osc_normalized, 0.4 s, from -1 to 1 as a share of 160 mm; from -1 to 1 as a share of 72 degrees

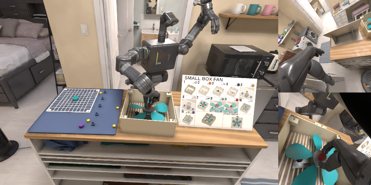R 520 -341 103, 1 1 -100, -58 81 1, 37, tips 15 20 125, 24 72 126, 6 73 126, -10 40 66, -22 39 59. L 262 239 442, 0 0 -100, -100 0 0, 96, tips 15 12 123, 21 -106 124, 4 -106 125, -13 -107 122, -28 -104 102. Base. Camera 1130 -682 640, -76 34 -55, 39 92 3

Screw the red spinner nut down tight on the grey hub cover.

[-0.001, 0.004, -0.016, 0.003, 0.001, 0.239, 0.22, 0.000, 0.000, 0.000, 0.000, 0.000, 0.000, 0.000, 0.000, 0.000, 0.000, 0.000, 0.000, 0.000, 0.000, 0.000, -0.003, -0.003, 0.001, 0.000, 0.000, 0.000, -1.00, 0.000, 0.000, 0.000, 0.000, 0.000, 0.000, 0.000, 0.000, 0.000, 0.000, 0.000, 0.000, 0.000, 0.000, 0.000, 0.000, 0.000, 0.000]
